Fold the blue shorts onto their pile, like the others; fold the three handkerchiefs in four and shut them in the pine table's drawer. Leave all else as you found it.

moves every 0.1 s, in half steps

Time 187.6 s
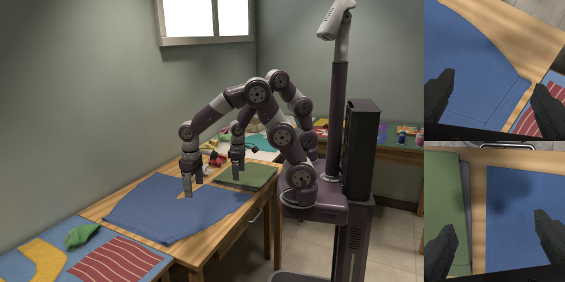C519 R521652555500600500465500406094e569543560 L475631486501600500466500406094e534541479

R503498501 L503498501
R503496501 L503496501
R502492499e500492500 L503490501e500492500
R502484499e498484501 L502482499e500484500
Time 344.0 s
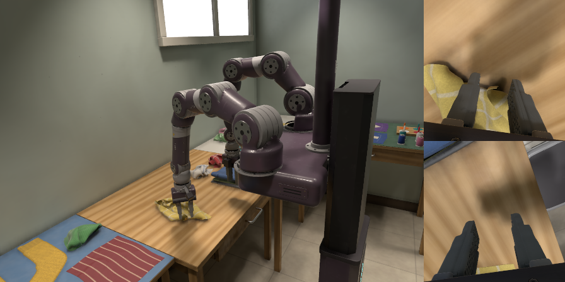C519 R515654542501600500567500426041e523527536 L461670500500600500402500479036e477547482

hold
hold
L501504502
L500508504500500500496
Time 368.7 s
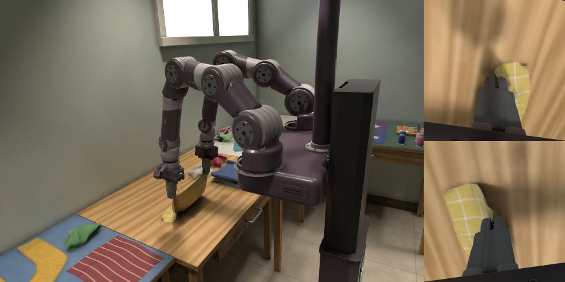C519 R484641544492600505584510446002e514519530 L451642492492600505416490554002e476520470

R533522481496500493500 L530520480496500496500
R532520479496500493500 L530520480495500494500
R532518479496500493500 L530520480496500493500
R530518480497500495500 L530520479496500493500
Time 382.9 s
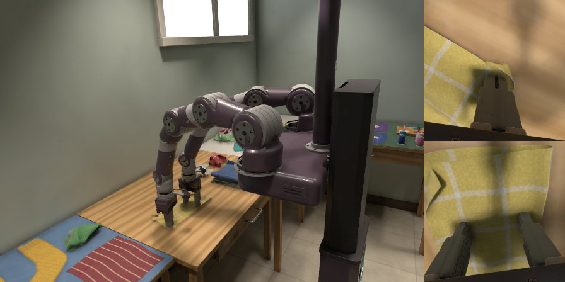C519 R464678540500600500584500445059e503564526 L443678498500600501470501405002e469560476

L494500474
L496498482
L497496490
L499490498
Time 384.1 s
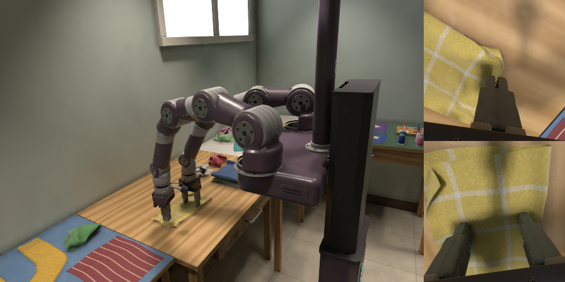C519 R464678540500600500584500446059e503564526 L441670498500600500470500405002e468552475

hold
hold
hold
R504498500500500500497 L504500509500502500500
R504494500500500500492 L507500519500506500500
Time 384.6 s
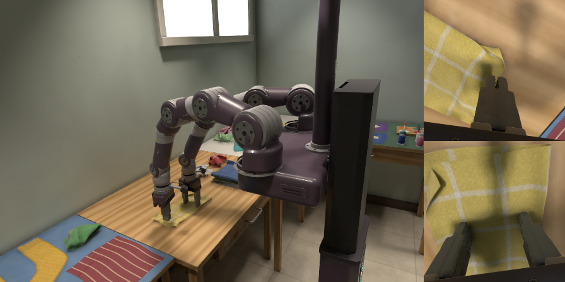C519 R464678540500600500584500446057e503564526 L441670498500600500469500405002e469553475

R504488503 L509502527500510500500
R504482504500500500497 L512504532500512500500
R506484504 L513504534500512500500
R504486504500500500497 L512504532501512502500
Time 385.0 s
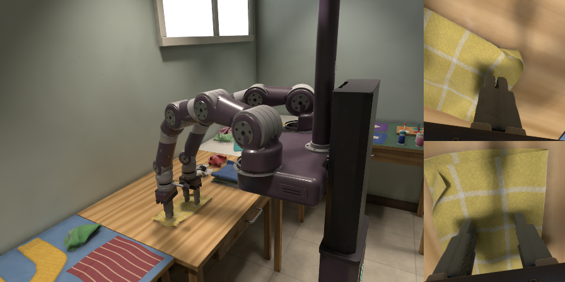C519 R465676540500600500584500446048e503561527 L443671505500600500461500408002e471555479

R505490506 L512504528501514502500
R506494508500502500486 L512506523500514500500
R509496513500514500500 L508506521502510499500
R511498517500526500486 L507508519502508499500
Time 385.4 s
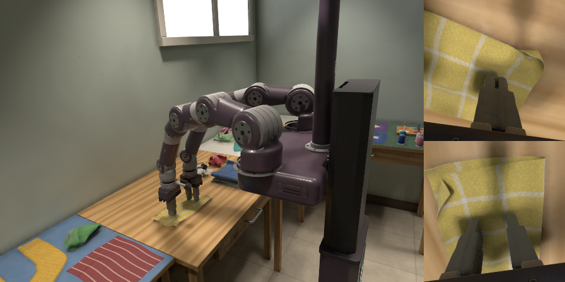C519 R466675543500600500581500442031e503559528 L445673511500600500453500412002e474559481

R512500523500532500500 L509508518500508500500
R513500530500534500490 L508510516501508502500
R512502528500534500500 L506510513501506502500
R509502522500532500500 L504510509500506500500
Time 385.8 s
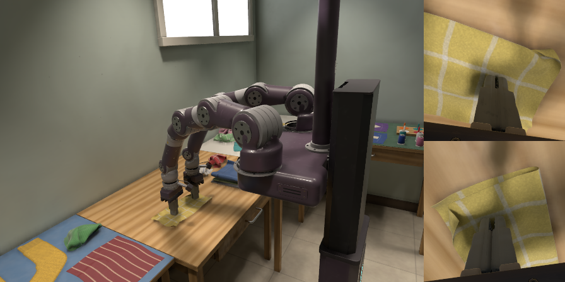C519 R468675549500600500564500423005e505560532 L446675515500600500448500415002e475563483

R504504513500520500500 L504510503
R503506505500508500500 L502510499500502500500
R502508504 L499508498
R501508502503502501504 L502508499
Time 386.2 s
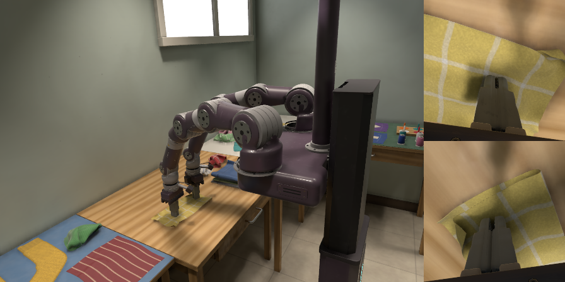C519 R469677551500600499556499417005e506562534 L446678515500600499446500416002e476566483

R500506500503500501504 L502506499
R502504499500500500500 L502504499
L503504496
hold
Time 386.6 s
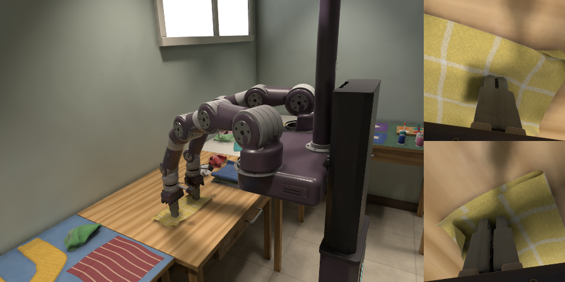C519 R469678551500600500556500417008e506564534 L446678515500600500446500416002e476567483

hold
R502498499500500500503
R502498499500500500503
R499498498500500500496
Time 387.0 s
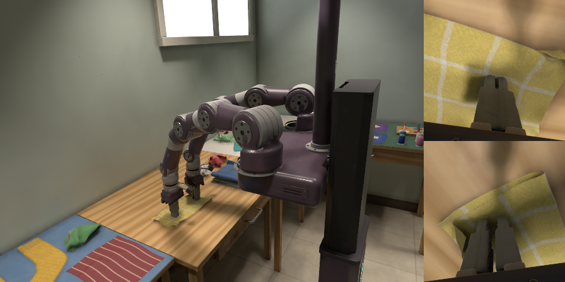C519 R469678551500600500556500417011e506564534 L446678515500600500446500416002e476567483

hold
R502498499
R501498502
R496498506
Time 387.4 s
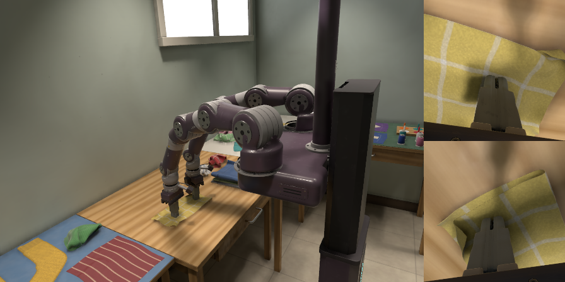C519 R468678551500600500556500417002e506564534 L446678515500600500446500416002e476567483

R492498511
R490498516
R489498519
R486498521
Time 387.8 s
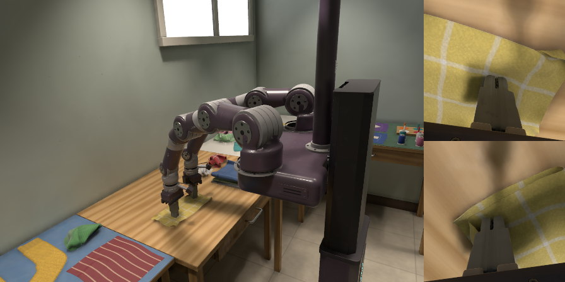C519 R466678555500600500556500417002e507567535 L446678515500600500446500416002e476567483

R485500519
R485498519
R486498521
R484498521
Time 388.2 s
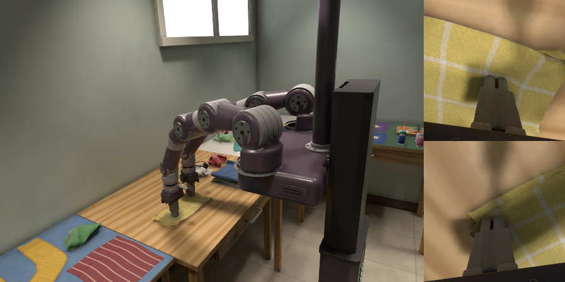C519 R463678560500600500556500417002e508573536 L446678515500600500446500416002e476567483

R482500522
R480500523
R487498515
R498498505501500502500
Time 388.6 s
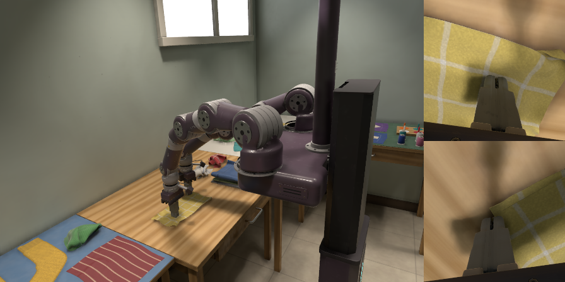C519 R459678564500600500556500417002e512586536 L446678515500600500446500416002e476567483

hold
hold
hold
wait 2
R503492496 L503498496
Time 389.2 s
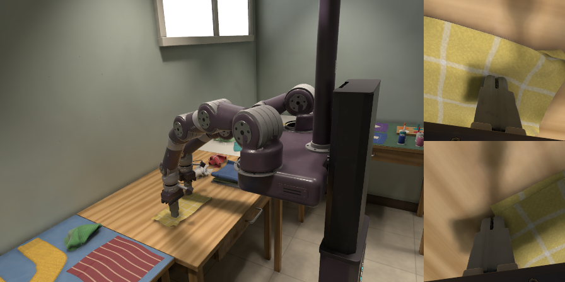C519 R459678564500600500556500417002e512586536 L446678515500600500446500416002e476567483

R504484496 L503490496
R509476496 L501478497
R513468494 L501468497
R514464493 L503464496
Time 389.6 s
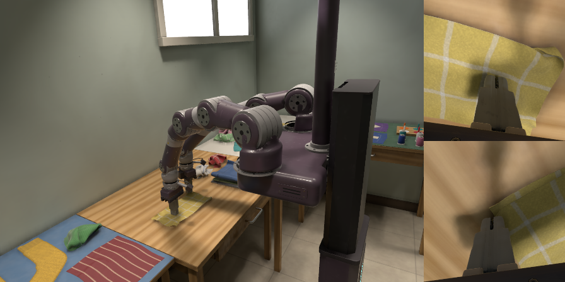C519 R460674564500600500556500417002e509573538 L446674515500600500446500416002e475562483

R517464494500502500506 L503464496500500500508
R519462493499512498500 L502462495
R519460493499524498506 L502460495500500500515
R520460495500530500500 L502460490
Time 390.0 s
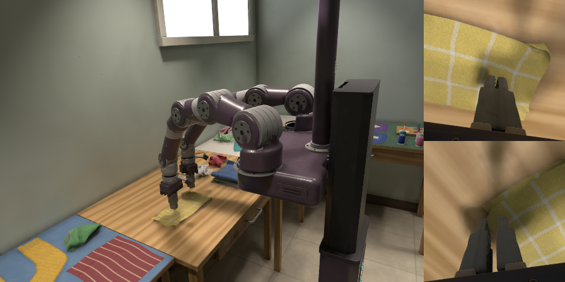C519 R463667563500600500551500414012e507559539 L447667515500600500446500416002e475554483

R521460494500530500504 L503460487500500500523
R521458494499530498500 L502458486
R524458495499530498505 L500456482500500500508
R527456496499530498500 L500456478
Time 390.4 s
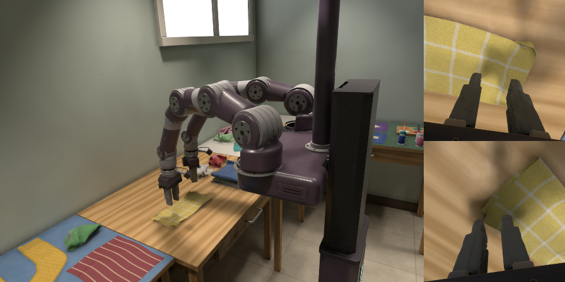C519 R467659562499600500530501404021e508547539 L447659512499600500446500416033e475544481

R530454494499530498505 L501454475499500498508
R531452496500530500500 L502452472
R533452495500530500505 L501452470500500500507
R534452496499530498500 L500452469
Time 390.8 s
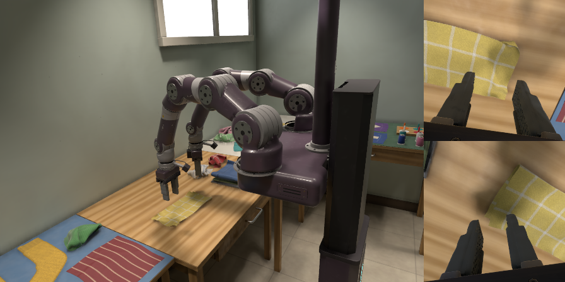C519 R474648561499600501504501400031e511534539 L447647506500600501446501416048e475533477

R536450496499530498504 L499450467497500499508
R538448496499530498500 L499450462497500499500
R538448496499530498505 L500448460500500500508
R541446497499530498500 L501446457
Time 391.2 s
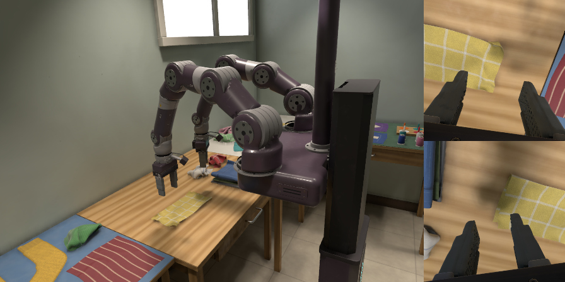C519 R482637560500600500481500402040e517522539 L446637498500600501446500416064e476521471

R543442496499530498505 L501444457497500499507
R547442495499530498500 L499444453497500499500
R547442496499530498504 L499444453499500498506
R544446498499528498500 L500448455
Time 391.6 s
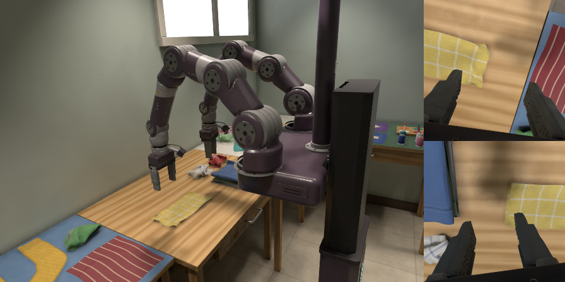C519 R492624560500600500459500409049e525509537 L446625489500600501446501416077e478510463

R537452497500524500500 L500454460498500501503
R530464496500518500500e521466496 L500464469e508482485
R521474498499512498500 L500474478
R512486501 L499486489
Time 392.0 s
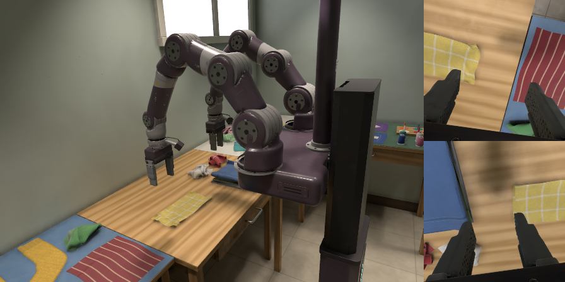C519 R498616559499600500446500416049e530501536 L446616482500600500446500416080e480503457

R504496500
hold
hold
hold
hold
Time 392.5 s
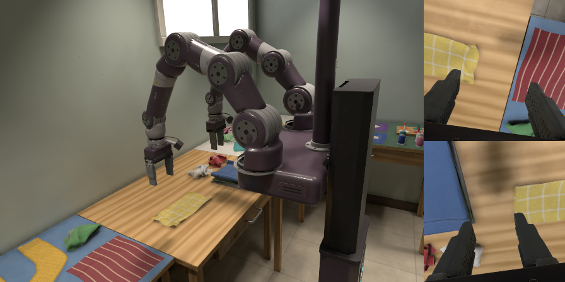C519 R499616559500600500446500416049e531500536 L446616482500600500446500416080e480503457

R501498497
R501498497
hold
hold
B497500500
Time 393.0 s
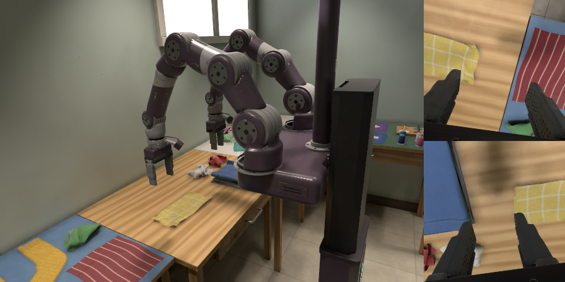C519 R499616559500600500446500416049e531500536 L446616482500600500446500416080e480503457

B490500500
B479499500
B467499500
B457499501
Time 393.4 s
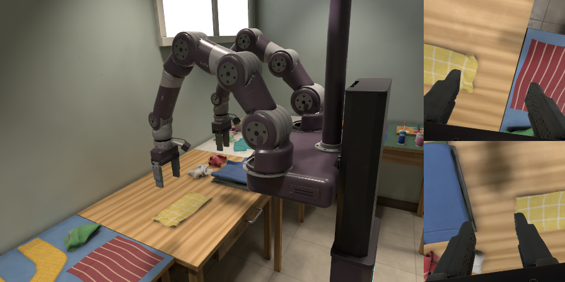C519 R508616554500600500446500416049e538500531 L455616476500600500446500416080e488503452

B449499501
B442498501
B438498500
B435499500
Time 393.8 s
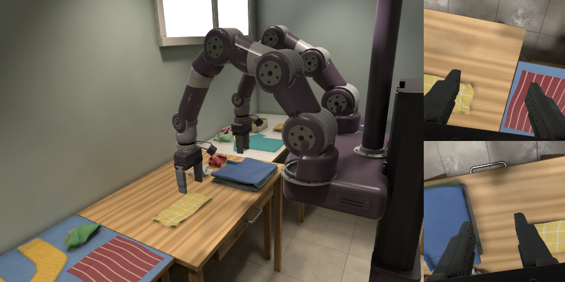C519 R530616539500600500446500416049e559500518 L477616462500600500446500416080e509503439

B435499501
B436498501
B440498500
B445499500
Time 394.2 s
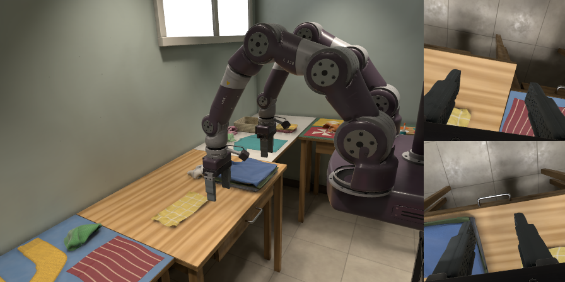C519 R550616526500600500446500416049e582500503 L498616449500600500446500416080e532503425

B453499501
B462499501
B473499500
B484499500
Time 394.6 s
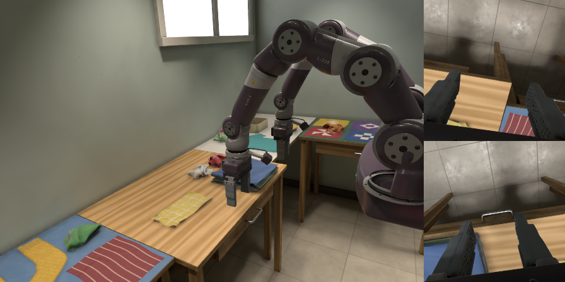C519 R566615517500600500447500415049e596501494 L513616439499600500446500416080e546503415

hold
hold
hold
hold
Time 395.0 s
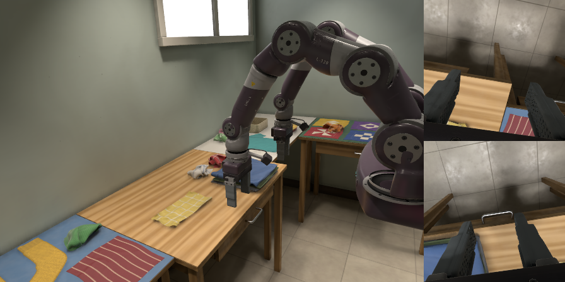C519 R565616517500600500447500415049e598501494 L513617439500600500446500416080e548503415

hold
hold
hold
hold
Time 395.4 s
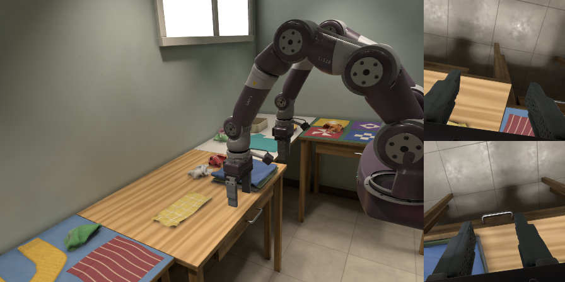C519 R566616517500600500447500415049e598500493 L513616439500600500446500416080e548503415

hold
R502502499 L502502499
R504512498e500516500 L504512498e500516500
R504526498e500530500 L504526498e500530500
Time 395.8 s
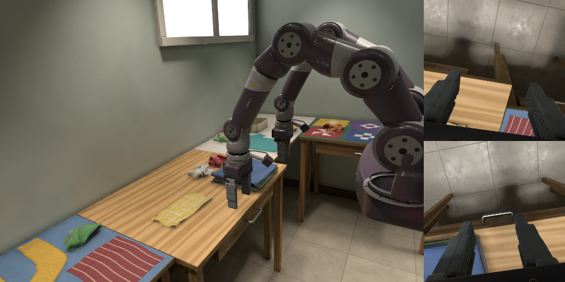C519 R566618517500600500447500415049e598502494 L513619439500600500446500416080e548505415

R501538497e498540501 L502538499e498540501
R499546498e495546503 L499546498e495546503
R502550499e495548503 L501550497e495548503
R502544499e498544501 L502544499e498544501
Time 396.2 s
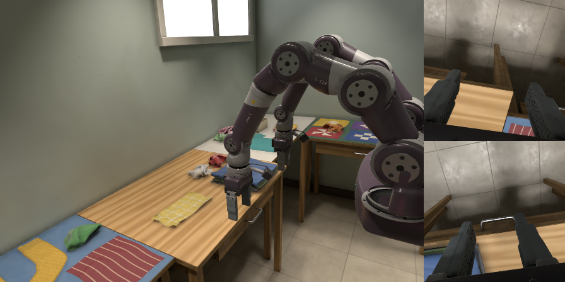C519 R566628517500600500447500415049e597511494 L513628439500600500446500416080e547514415

R502538499e500542500 L502538499e500542500
R502536499e500542500 L502536499e500542500
R502538499e500542500 L502538499e500542500
R502542499e498544501 L502542499e498544501
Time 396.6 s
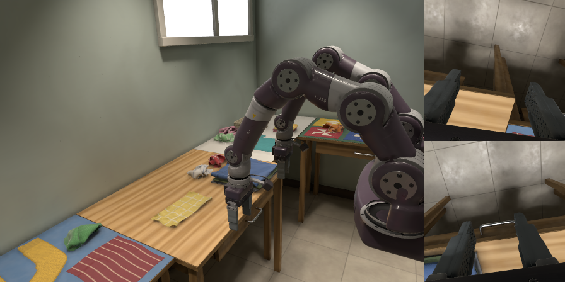C519 R566636517500600500447500415049e597521494 L513637439500600500446500416080e547523415

R502540499e498542501 L502542499e498544501
R502536499e500540500 L502538499e500540500
R501538497e500542500 L502538499e500540500
R501540497e500544500 L501538497e500542500
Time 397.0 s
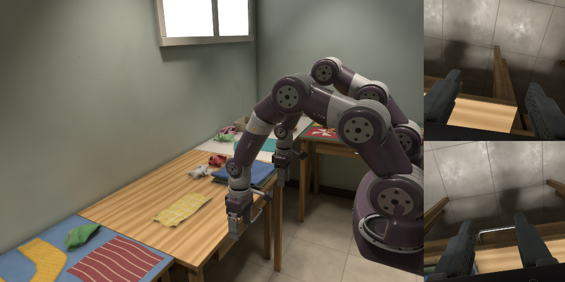C519 R566647517500600500447500415049e597530494 L513647439500600500446500416080e547532415

R502540499e500542500 L501538497e500542500
R502532499e502538499 L502532499e502538499
R502522499e504528498 L502522499e504530498
Re502514499
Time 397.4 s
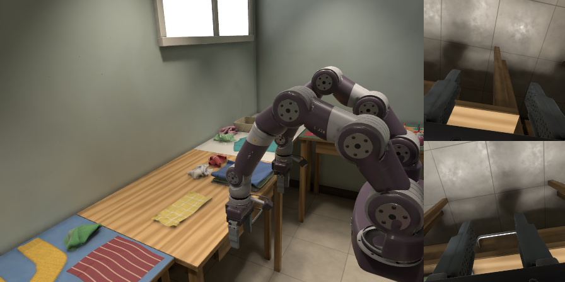C519 R566653517500600500447500415049e598537494 L513654439500600500446500416080e548540415

L502500499
hold
hold
hold
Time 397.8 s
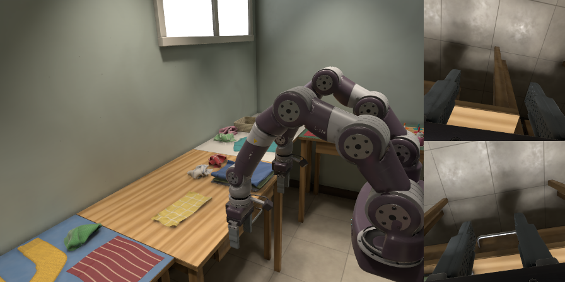C519 R566653517500600500447500415049e598538494 L513653439500600500446500416080e548541415

R502506499504494503500
R502512499504488504500
R500516500506482508500
R499520503508476512500
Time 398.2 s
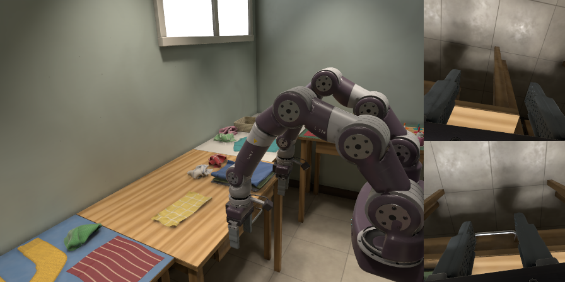C519 R565656517495600503456501410049e597538494 L513653439500600500446500416080e548541415

R499524503511474513500
R499524503513474512500
R498522501512474510500
R498520501512474510500
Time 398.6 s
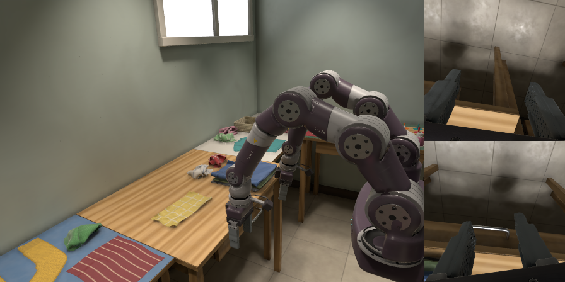C519 R565661518487599509472505404049e596541495 L513653439500600500446500416080e548541415

R498522501514474511500
R499522503514474511497
R499520503515476508500
R499520503515476508500
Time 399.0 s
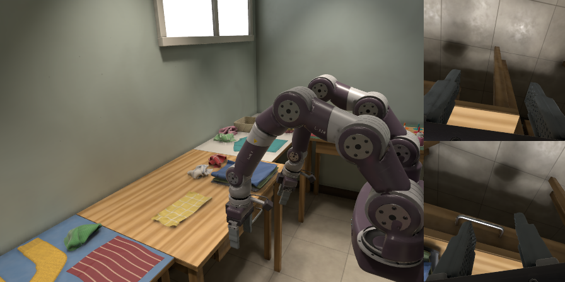C519 R564667519477596517493516402049e595544496 L513653439500600500446500416080e548541415

R499520503515476508500
R499520503515476508500
R499520503517476507500
R499520503517476507500
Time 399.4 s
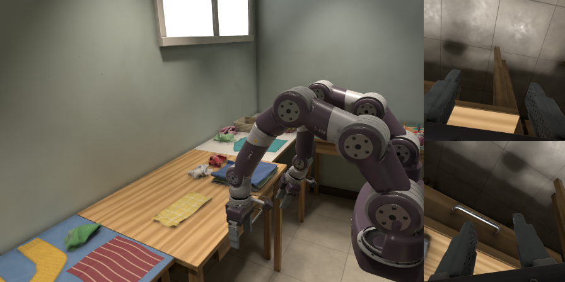C519 R563672519468592523510528404046e593549497 L513653439500600500446500416080e548541415

R498520501518478509500
R497518504521480510500e483532511 Le500502500
R496516504521482510500
R496516504521482510500
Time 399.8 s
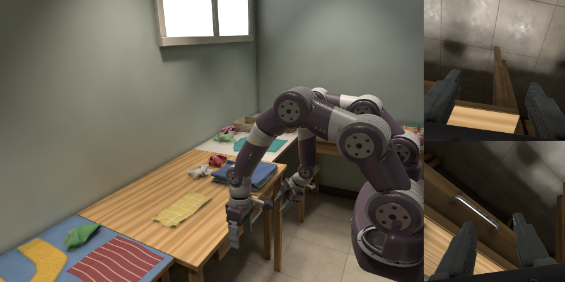C519 R563676520459587530521540411046e590556499 L513653439500600500446500416080e548541415

R496518504523482511500
R496516504523482511500
R494516505523482511500
R495516507525484510497
